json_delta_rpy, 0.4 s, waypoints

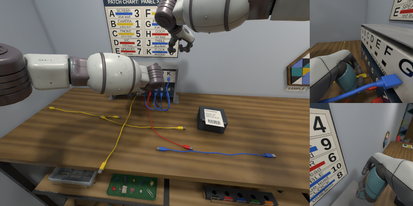R 977 -195 306, 53 9 -84, 17 -98 0, 14, tips 24 34 133, 26 83 135, 9 54 93. L 919 48 75, 53 -7 -85, -15 -99 -1, 2, tips 25 -41 133, 27 -71 135, 8 -56 79. Base. Head -5 34. Camera 263 -8 460, 83 -7 -56, -9 -100 0

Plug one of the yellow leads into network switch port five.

{"right": {"position": {"x": -0.2, "y": 0.0, "z": 0.2}, "thumb": {"thumb_x": 0.3, "thumb_y": -0.8, "thumb_z": -0.1}, "index": {"index_x": -0.2, "index_y": 0.5, "index_z": -0.4}, "middle": {"middle_x": 0.0, "middle_y": -0.3, "middle_z": -0.4}}, "left": {"position": {"x": 2.6, "y": -0.3, "z": -0.9}, "rotation": {"roll": 0.0, "pitch": -0.1, "yaw": 0.0}, "grip": 0.00, "thumb": {"thumb_x": 0.1, "thumb_y": -4.5, "thumb_z": -2.0}, "index": {"index_x": 0.4, "index_y": 4.1, "index_z": -1.9}, "middle": {"middle_x": 0.0, "middle_y": -0.1, "middle_z": 0.0}}, "base": {"forward": 0.1, "left": 0.0, "turn_left": 0.0}, "head": {"pan": 0.1, "tilt": 0.0}}
